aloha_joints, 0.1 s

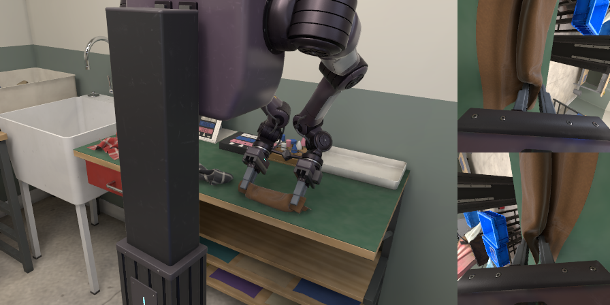R joints 70 -6 -140 43 -73 53 43, 350 -95 847, -71 -4 -71, 71 4 -71, 17. L joints 73 -2 -138 52 -64 52 57, 342 80 846, -70 -3 -71, -71 -4 70, 17. Torso joints 874. Base. Camera -565 -488 1404, 76 53 -38, 58 -81 2
[1.265, -0.037, -2.417, 0.899, -1.122, 0.910, 0.987, 0.15, 1.222, -0.105, -2.449, 0.752, -1.277, 0.927, 0.755, 0.15, 0.874, 0.000, 0.000, 0.000]

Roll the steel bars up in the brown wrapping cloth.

[1.266, -0.037, -2.417, 0.899, -1.122, 0.910, 0.987, 0.15, 1.225, -0.095, -2.435, 0.768, -1.279, 0.913, 0.759, 0.15, 0.874, 0.000, 0.000, 0.000]
